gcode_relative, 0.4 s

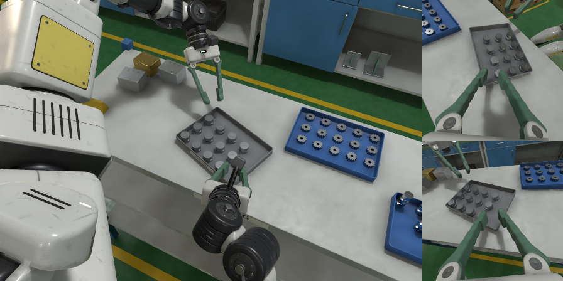R 466 284 79, 44 72 -54, 85 -53 -1, 26. L 504 551 79, 1 -71 -71, -100 -2 0, 26. Camera 268 -110 767, 20 58 -79, 95 -33 0

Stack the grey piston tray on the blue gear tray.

T1 G91 G1 X-1.9 Y0.4 Z1.5 A-1.2 B0.4 C8.3 S26.0
T2 G91 G1 X-1.7 Y0.0 Z1.4 A-0.1 B0.1 C16.6 S26.0
